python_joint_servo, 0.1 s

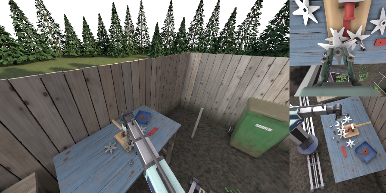R joints -42 96 112 111 0 -96 -18, 551 458 157, 0 0 -100, 87 -49 0, 27. Torso joints 663. Base. Camera 43 192 840, 85 21 -48, 24 -97 0
arm.servo_j([-0.740, 1.676, 0.112, 0.111, 0.001, -1.676, -0.317])
arm.gripper.move(0.027)
torso.move(0.663)
base.move(0.000, 0.000, 0.000)

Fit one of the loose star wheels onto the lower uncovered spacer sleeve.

arm.servo_j([-0.740, 1.654, 0.111, 0.110, 0.001, -1.654, -0.316])
arm.gripper.move(0.000)
